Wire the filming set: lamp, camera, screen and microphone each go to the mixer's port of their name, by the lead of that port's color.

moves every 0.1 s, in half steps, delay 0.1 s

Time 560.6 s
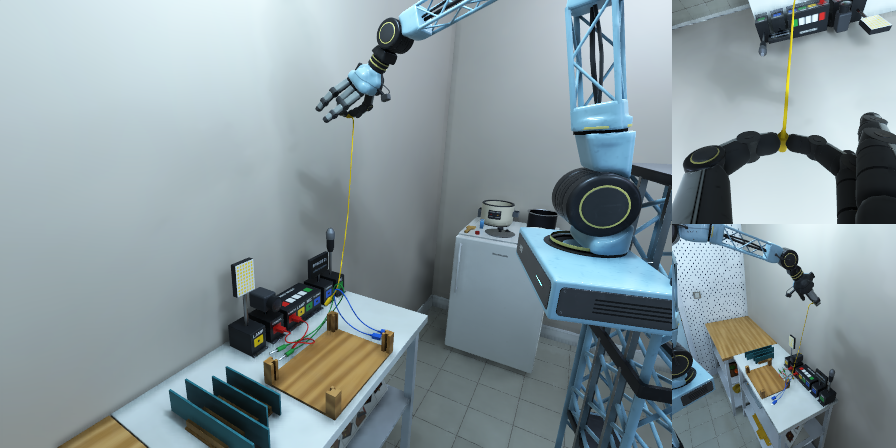C516 R510492564450577538432491428006t500483658i530606672m500512661r470595676e627418457

R503452499502488501500
R502476501
hold
hold
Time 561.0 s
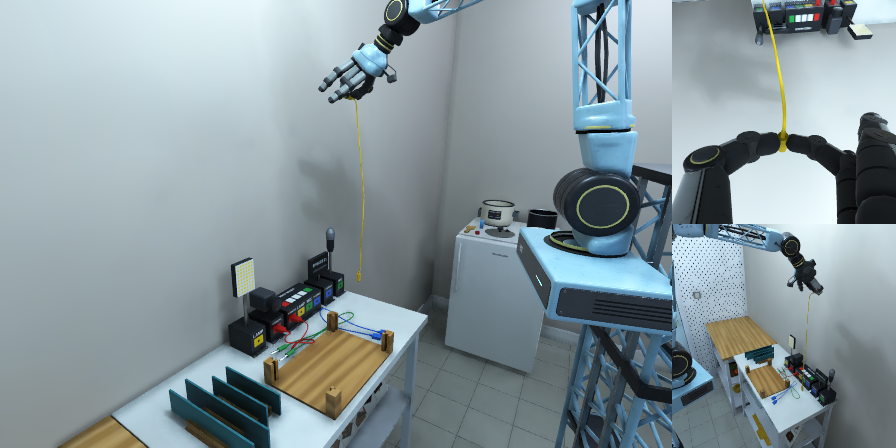C516 R511483564446577535438492422006t500483658i530606672m500512661r470595676e629418457

hold
hold
hold
hold
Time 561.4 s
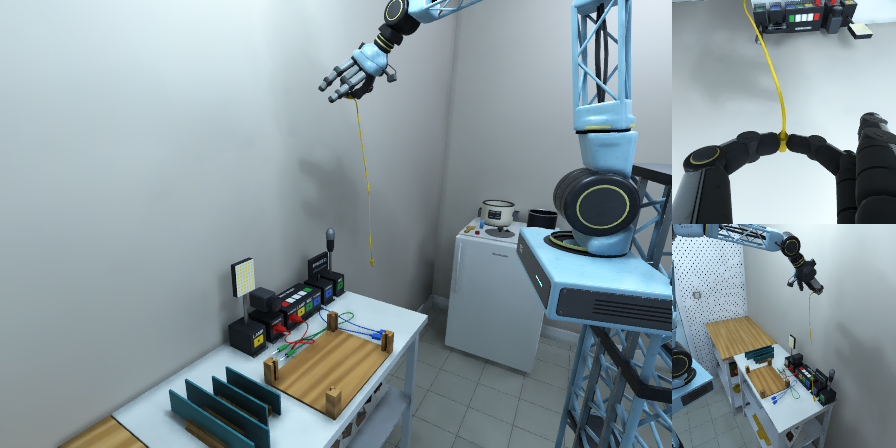C516 R511483564446577535438492422006t500483658i530606672m500512661r470595676e629418457

hold
hold
hold
hold
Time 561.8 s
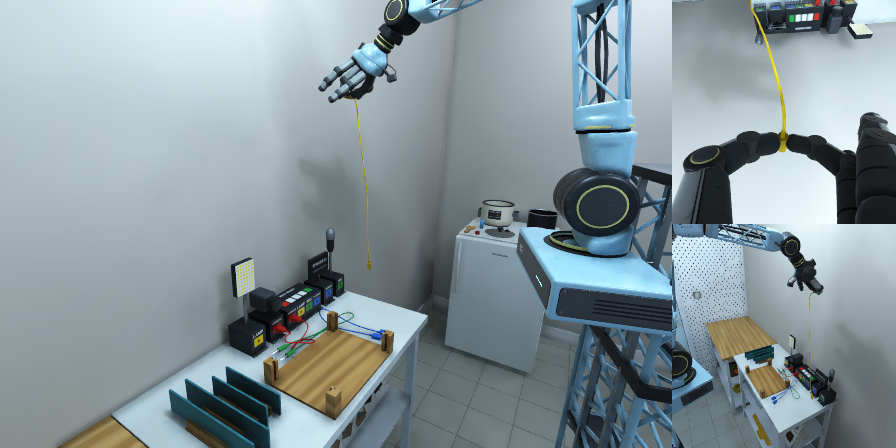C516 R511483564446577535438492422006t500483658i530606672m500512661r470595676e629418457

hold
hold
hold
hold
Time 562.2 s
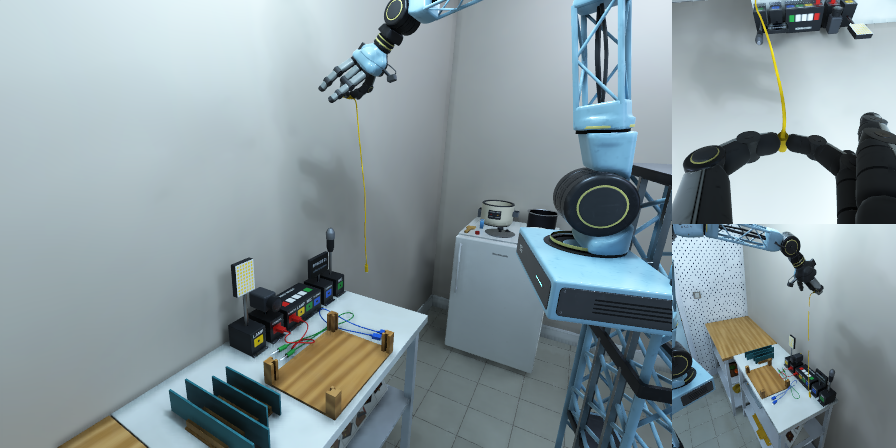C516 R511483564446577535438492422006t500483658i530606672m500512661r470595676e629418457

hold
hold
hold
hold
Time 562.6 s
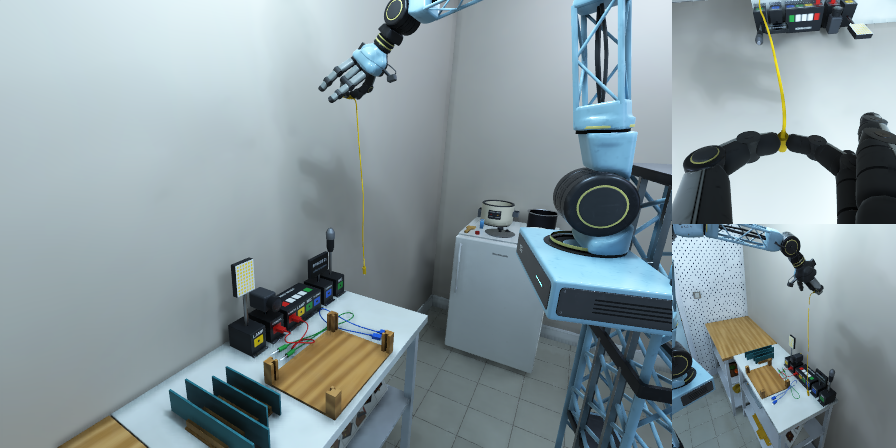C516 R511483564446577535438492422006t500483658i530606672m500512661r470595676e629418457

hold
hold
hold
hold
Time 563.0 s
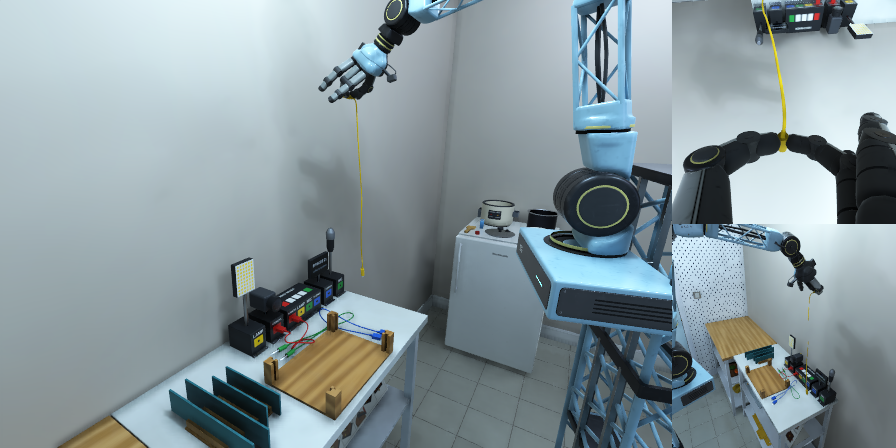C516 R511483564446577535438492422006t500483658i530606672m500512661r470595676e629418457

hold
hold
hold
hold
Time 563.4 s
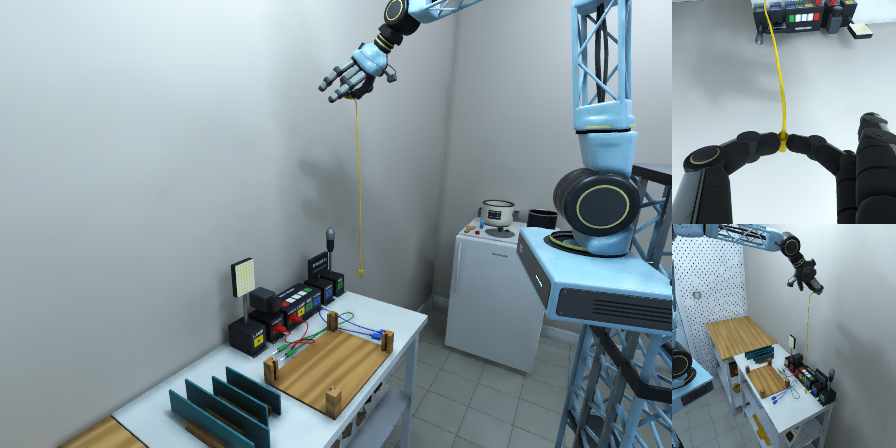C516 R511483564446577535438492422006t500483658i530606672m500512661r470595676e629418457

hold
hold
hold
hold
